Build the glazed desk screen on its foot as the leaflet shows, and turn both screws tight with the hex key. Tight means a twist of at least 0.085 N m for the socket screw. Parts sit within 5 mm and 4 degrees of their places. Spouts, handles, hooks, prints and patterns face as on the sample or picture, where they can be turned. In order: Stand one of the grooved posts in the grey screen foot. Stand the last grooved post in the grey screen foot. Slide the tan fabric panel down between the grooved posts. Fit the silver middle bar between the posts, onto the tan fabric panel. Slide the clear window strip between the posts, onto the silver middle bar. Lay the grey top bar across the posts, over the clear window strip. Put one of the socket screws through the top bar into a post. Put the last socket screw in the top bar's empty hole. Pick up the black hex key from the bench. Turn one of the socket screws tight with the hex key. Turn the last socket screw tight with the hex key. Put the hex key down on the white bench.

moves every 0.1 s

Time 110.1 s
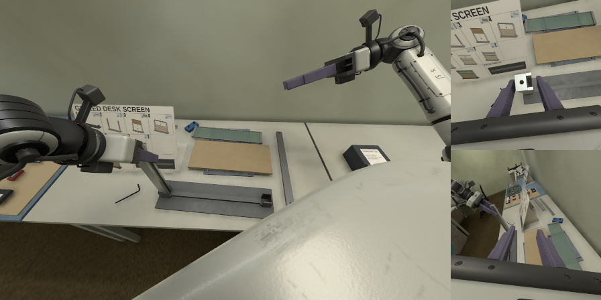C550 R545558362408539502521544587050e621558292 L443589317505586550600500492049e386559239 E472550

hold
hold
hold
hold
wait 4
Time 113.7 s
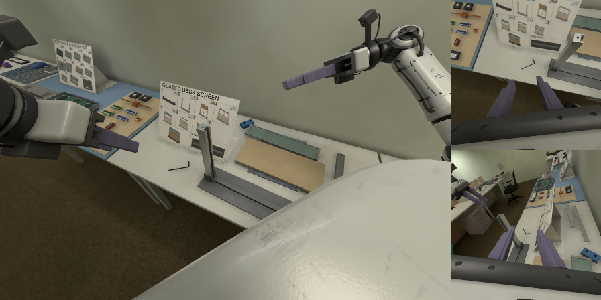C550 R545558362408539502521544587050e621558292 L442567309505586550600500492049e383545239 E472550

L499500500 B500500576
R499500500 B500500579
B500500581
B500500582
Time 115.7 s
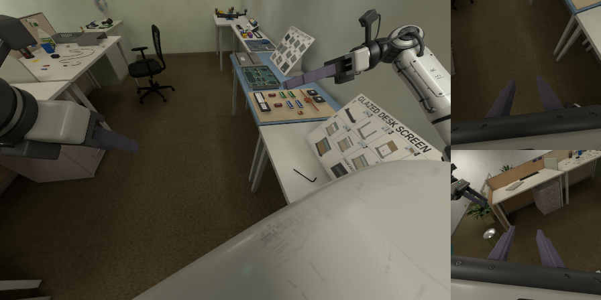C550 R545558362408539502521544587050e621558292 L442567309505586550600499492049e383545239 E472550

L501500501 B500500511
R501500500
B504500496
R501500500 B512500487
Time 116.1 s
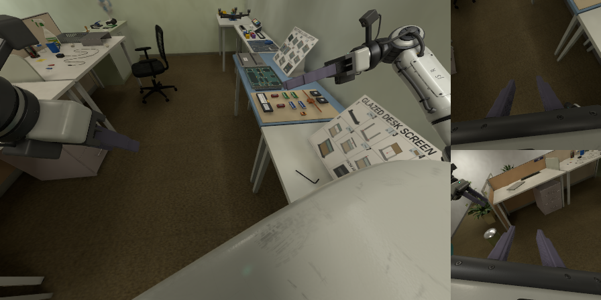C550 R545558362408539502521544587050e621558292 L442567309505586550600500492049e383545239 E472550

B521500478
R500501502 B530500469
B538499461
B544498454
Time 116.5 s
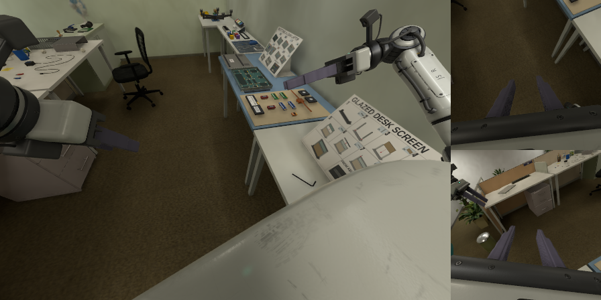C550 R545558362408539503521544587050e621559292 L442567309505586550600500492049e384544235 E472550

R501501501 L501501502 B550497447
L501500501500501500500 B556497441
L501500501 B560497436
B564496432
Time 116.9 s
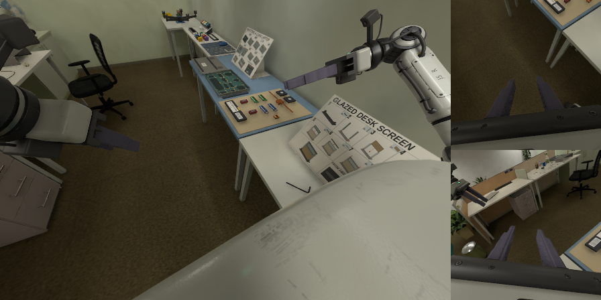C550 R546558362408539503521544587050e621559292 L442567309505586550600499491049e384544233 E472550

B566495429
B568495428
B568495428
B568496428
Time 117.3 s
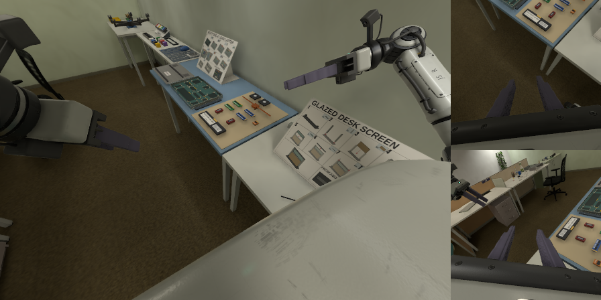C550 R546558362408539503521544587050e621559292 L442567309505586550600499491049e385544233 E472550

B566496429
B563496433
B559496437
B554497442
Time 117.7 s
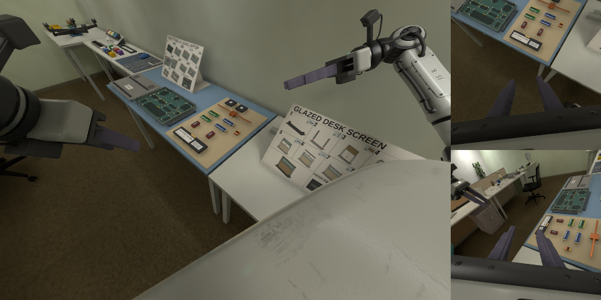C550 R546558362408539503521544587050e621559292 L442567309505586550600499491049e383544240 E472550

B549498448
B543498455
B535498462
L500500499 B527499471
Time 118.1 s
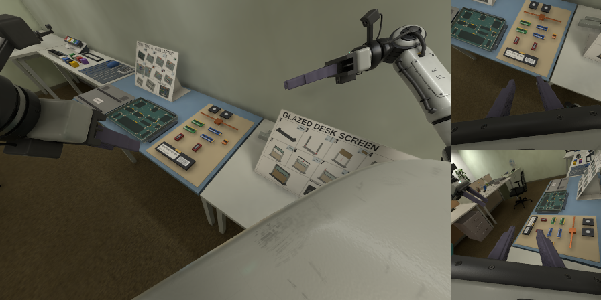C550 R546558362408539502521544587050e621558291 L442567309505586550600499491049e384544237 E472550

R500499499 B519500480
B511500488
R499499499 L499499499
hold
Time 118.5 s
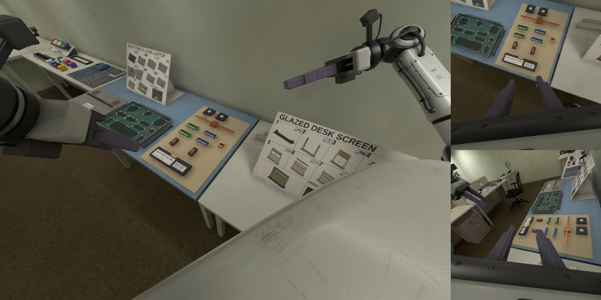C550 R545558362408539502521544587050e621558292 L442567309505586550600499491049e383545239 E472550

hold
hold
hold
hold
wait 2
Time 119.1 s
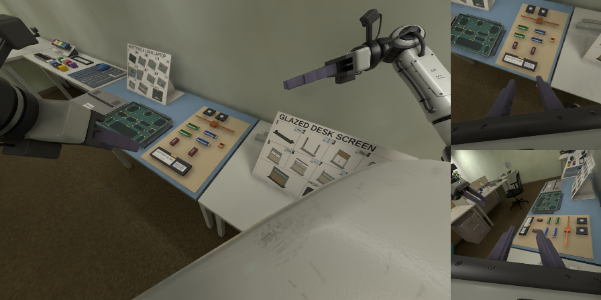C550 R545558362408539502521544587050e621558292 L442567309505586550600500491049e383545239 E472550

hold
hold
R501499507501500498497 L492499498501499500500
R503498514501500496500 L483498495502498500500
R505499520502501493500 L473497493503498500500
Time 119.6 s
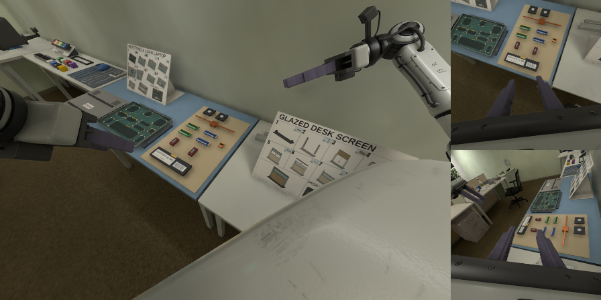C550 R546558365409542502522543588050e621553294 L438566308504586552600500492049e381545236 E472550

R508502525503501491500 L467496491503497500500
R513507528503502489500e498430509 L461496489504496500500
R521517530505503487500e491435509 L454495487505495500500
R524529527505502485500e486458513 L449494486505495500500
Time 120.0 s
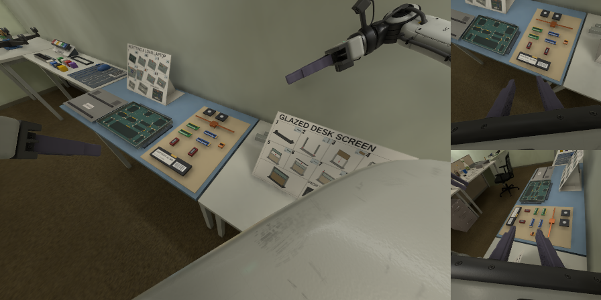C550 R552562377417556507530534589047e620527298 L421564303501582557600500498049e374546218 E472550

R528536522505502485500 L446493486505495501500
R529542514505502486500 L447493486505494501500
R529544507504502488500 L449494486505494500500
R528545502503502489500 L456494488505496500500
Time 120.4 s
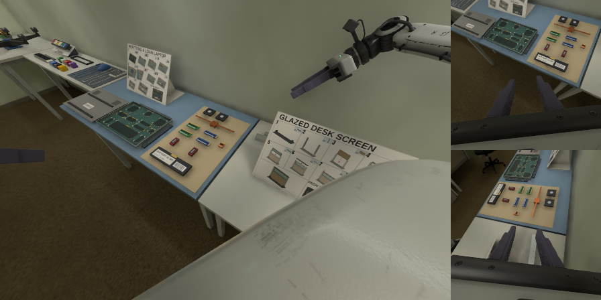C550 R563577383429570512538522590047e618524300 L400562298496578563600500506049e372545194 E472550

R527545498503502490500 L468496492503497501500
R525544496503501491500e509519490 L481498495502498501500
R523543495502501492500e504503494 L492499498
R523541493502501492500 L498500499500499500500
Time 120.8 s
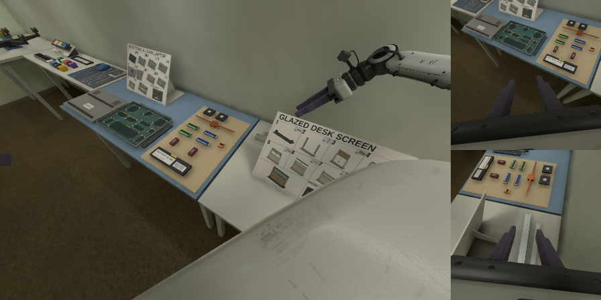C550 R576599382441579517542512590047e621530297 L387560294493575566600501509049e373543185 E472550

R524543491502501493500 L500500500
R525545489502501493500
R524545488502501493500
R521543488502501494500
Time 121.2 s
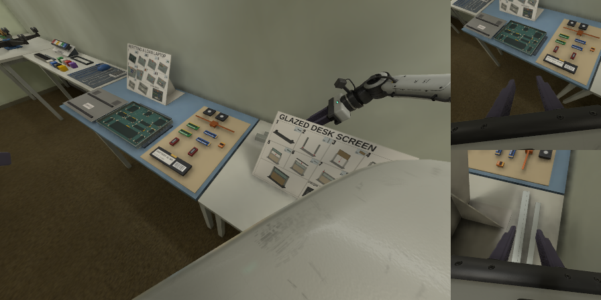C550 R586618378450584521544504590047e622529296 L388560294493575566600501510049e373543185 E472550

R514539491501500496500
R508534494501500497500
R503525498
R499514500
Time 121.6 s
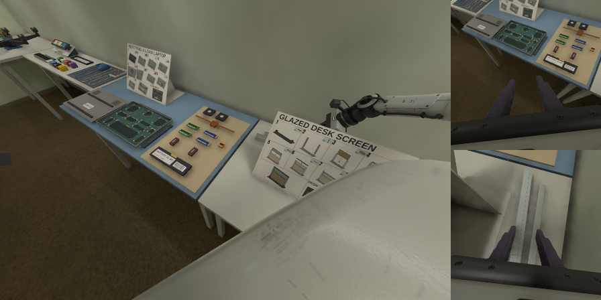C550 R590633375454586522544500590047e622535296 L388560294493575566600501510049e373543185 E472550

R499506500
hold
R500500500
hold
R499499500
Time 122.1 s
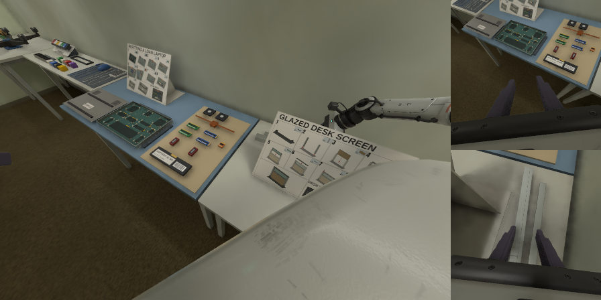C550 R590635375454586522544500590047e622537296 L388560294493575566600501510049e373543185 E472550

R496500499500500499500
R493502497
R489506497
R487511497499501500500
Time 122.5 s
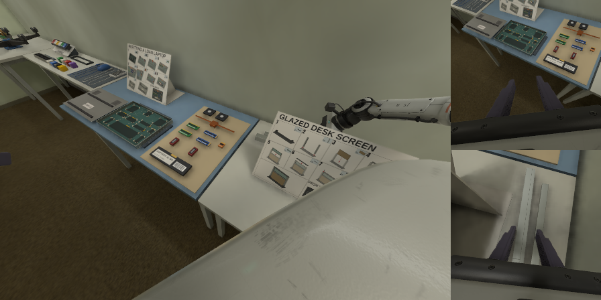C550 R588635374455586522544500590047e622536296 L388560294493575566600501510049e373543185 E472550

R488515500
R491517502
R493516502
R495512502
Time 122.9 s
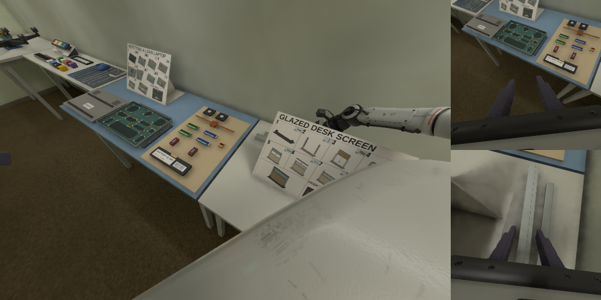C550 R582643374455587522545501589047e622545296 L388560294493575566600501510049e373543185 E472550

R497507502
R498504501
hold
R500501500
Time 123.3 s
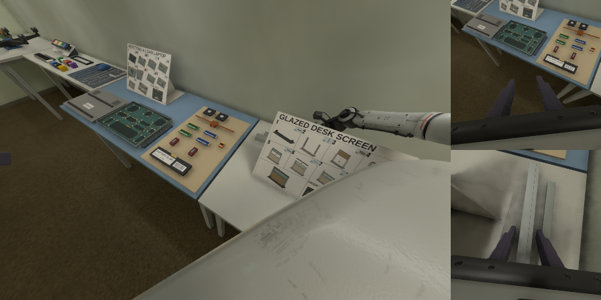C550 R581645375455587522545501589047e621548296 L388560294493575566600501510049e373543185 E472550

R500500500500500500460
R500500500500500500460
R500500500500500500460
R500500500500500500465
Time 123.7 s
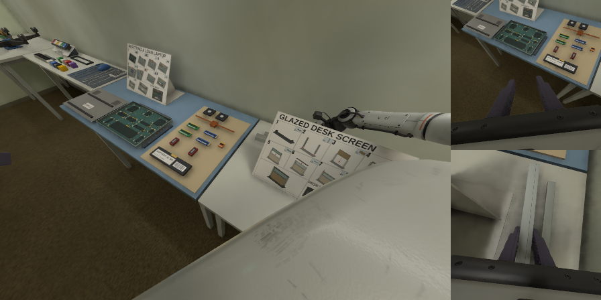C550 R581645375455587522545501589028e621548296 L388560294493575566600501510049e373543185 E472550

hold
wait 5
R500494500
R500487500
R500477500
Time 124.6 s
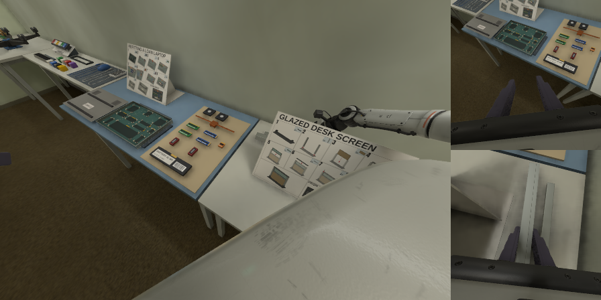C550 R581643374455587522545501589027e622545296 L388560294493575566600501510049e373543185 E472550

R501468500
R502465499
R502467499
R502475499
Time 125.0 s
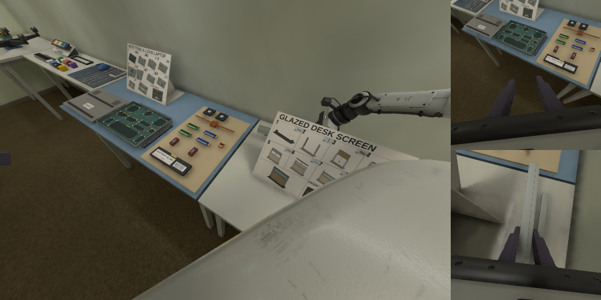C550 R582629374455587522545500589027e622531296 L388560294493575566599501510049e373543185 E472550

R501484499
R500492500
hold
hold
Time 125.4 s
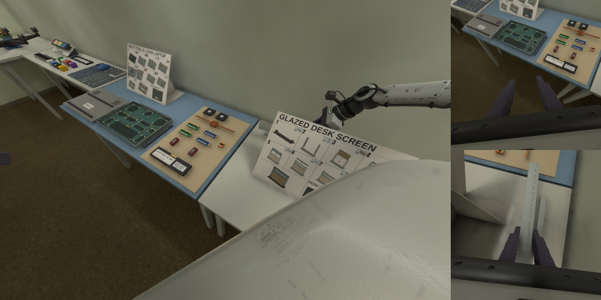C550 R583624374455587522545501589027e622527295 L388560294493575566600501510049e373543185 E472550

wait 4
B500500499
B500500498
hold
B499500498
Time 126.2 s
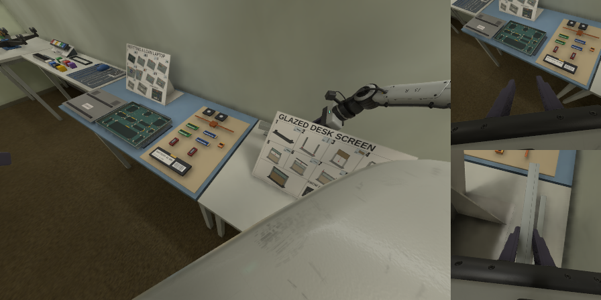C550 R583624374455587522545501589027e622527295 L388560294493575566600501510049e373543185 E472550

B499500497
B500500495
B500500494
B500500492
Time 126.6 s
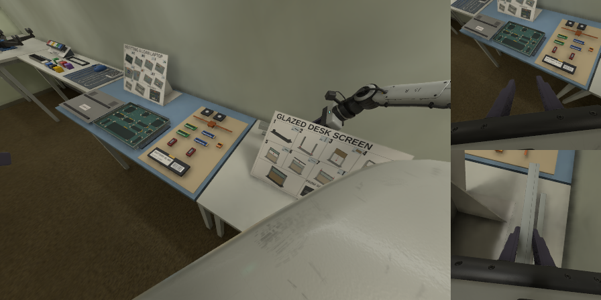C550 R583624374455587522545501589027e622527295 L388560294493575566600501510049e373543185 E472550

B500500491
B499500489
B499500488
B499500487
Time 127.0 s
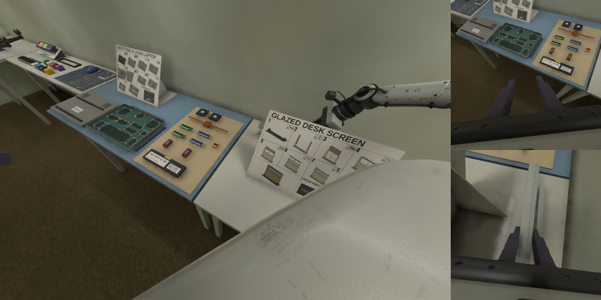C550 R583624374455587522545501589027e622527295 L388560294493575566600501510049e373543186 E472550

B499500486
B499500485
B500500484
B500500484
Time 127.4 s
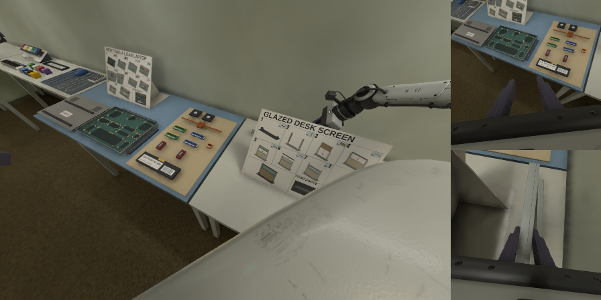C550 R583624374455587522545501589027e622527295 L388560294493575566600501510049e373543186 E472550

B499500483
B499500483
B499500483
B499500483
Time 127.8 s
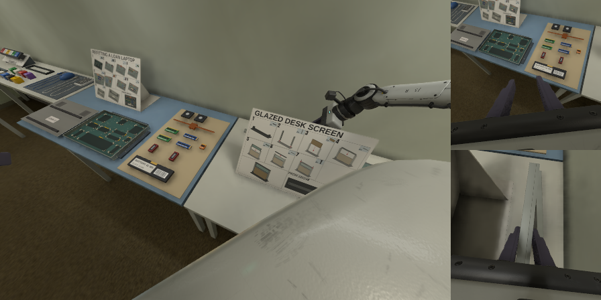C550 R583624374455587522545501589027e622527295 L388560294493575566600501510049e373543186 E472550

B499500483
B499500484
B499500484
B499500485
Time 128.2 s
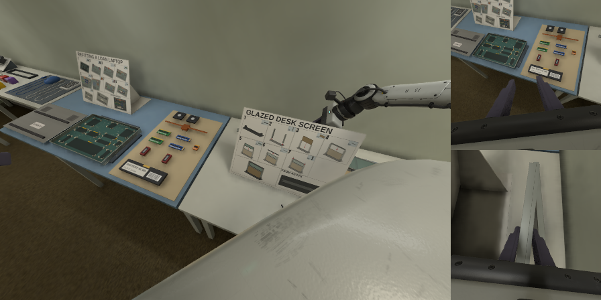C550 R583624374455587522545501589027e622527294 L388560294493575566600501510049e373543186 E472550

B500500486
B500500487
B499500488
B499500489
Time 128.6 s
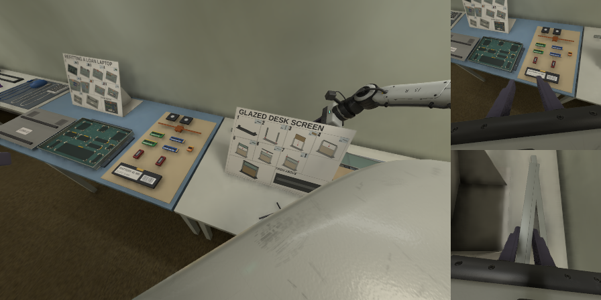C550 R583624374455587522545501589027e622527295 L388560294493575566600501510049e373543185 E472550

B500500490
B500500492
B499500494
B499500495
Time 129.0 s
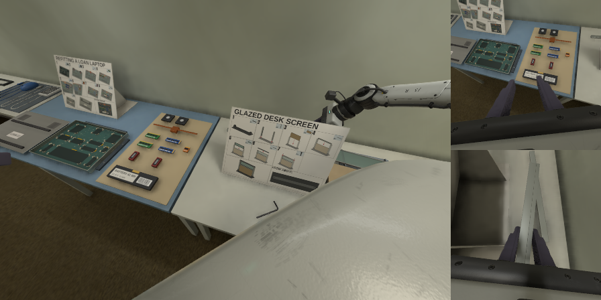C550 R583624374455587522545501589027e622527295 L388560294493575566600501510049e373543185 E472550

B500500496
hold
hold
hold
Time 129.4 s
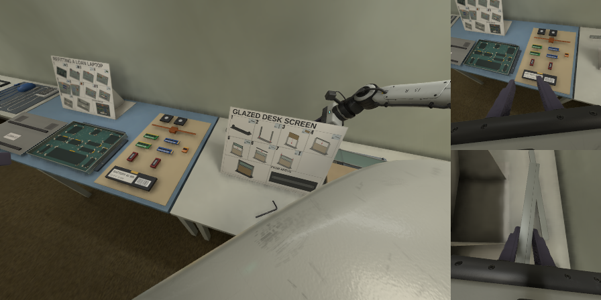C550 R583624374455587522545501589027e622527295 L388560294493575566600501510049e373543185 E472550

B500500499
B500500498
B500500497
B500500497
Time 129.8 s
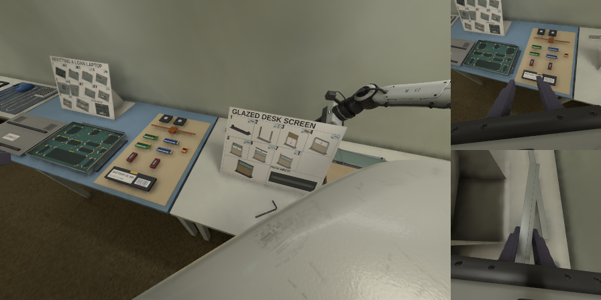C550 R583624374455587522545501589027e622527295 L388560294493575566600501510049e373543186 E472550

B500500496
B499500496
B499500496
B500500495
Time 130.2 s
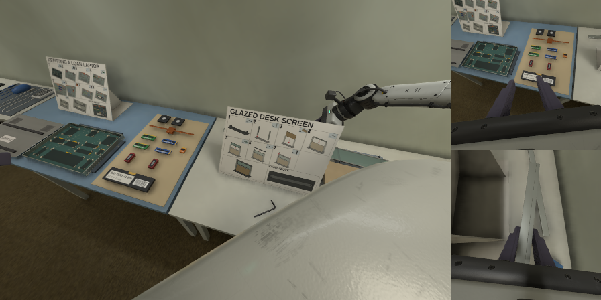C550 R583624374455587522545501589027e622527295 L388560294493575566600501510049e373543185 E472550

B500500494
B500500494
B500500494
B500500493
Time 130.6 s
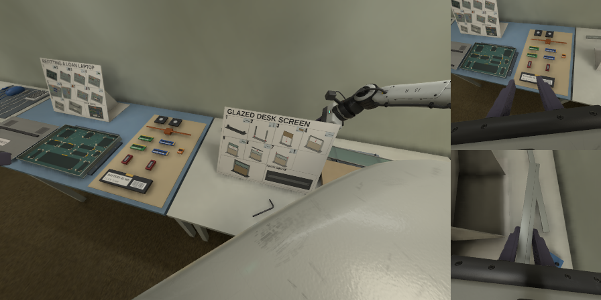C550 R583624374455587522545501589027e622527295 L388560294493575566600501510049e373543186 E472550

B499500493
B499500493
B500500492
B500500492
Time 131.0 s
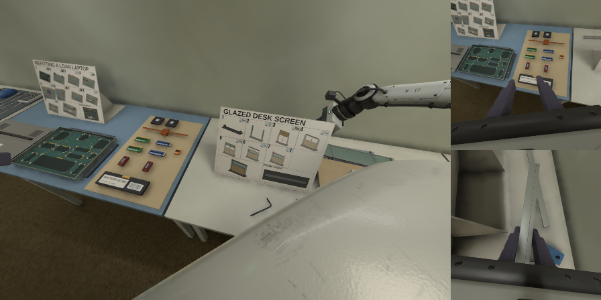C550 R583624374455587522545501589027e622527295 L388560294493575566600501510049e373543186 E472550

B500500492
B499500492
B499500491
B499500491
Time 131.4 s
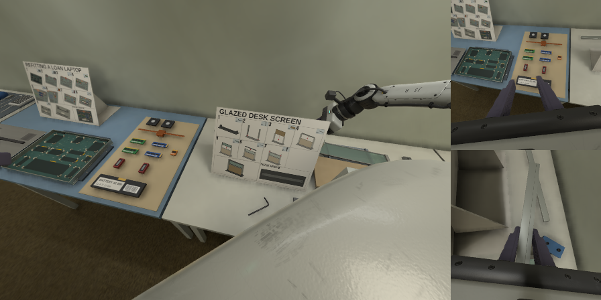C550 R583624374455587522545501589027e622527295 L388560294493575566600501510049e373543185 E472550

B500500491
B500500491
R500499500 B500500491
B499500492
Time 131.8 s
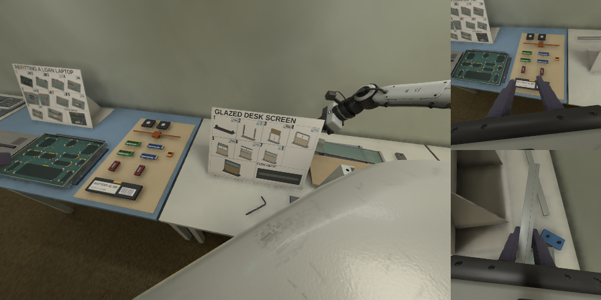C550 R583624374455587522545501589027e622527295 L388560294493575566600501510049e373543185 E472550

B499500492
B500500492
B500500491
B500500492
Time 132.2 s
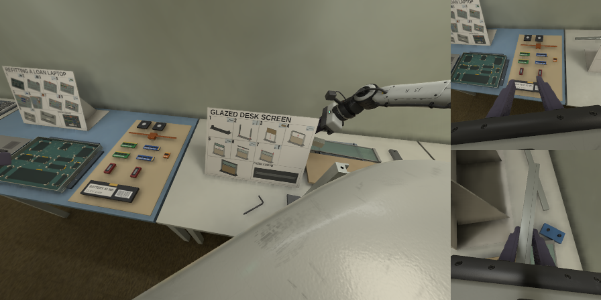C550 R583624374455587522545501589027e622527295 L388560294493575566600501510049e373543185 E472550

B499500492
B499500493
B500500493
B500500493
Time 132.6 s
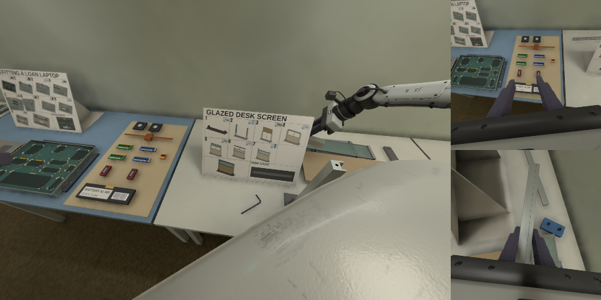C550 R583624374455587522545501589027e622527295 L388560294493575566600501510049e373543186 E472550

B500500493
B500500494
B500500495
B499500495
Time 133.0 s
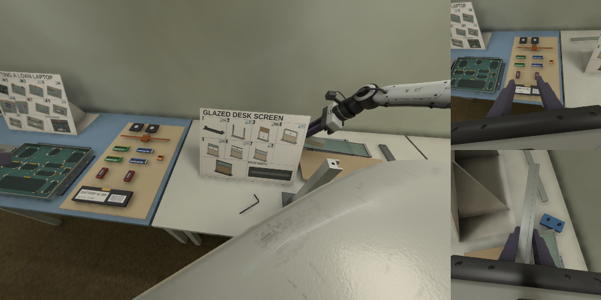C550 R583624374455587522545501589027e622527295 L388560294493575566600501510049e373543185 E472550

B499500495
B500500496
B500500497
B500500497
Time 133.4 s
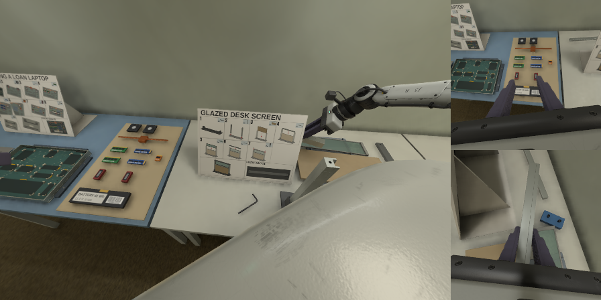C550 R583624374455587522545501589027e622527295 L388560294493575566600501510049e373543186 E472550

hold
B500500498
hold
hold
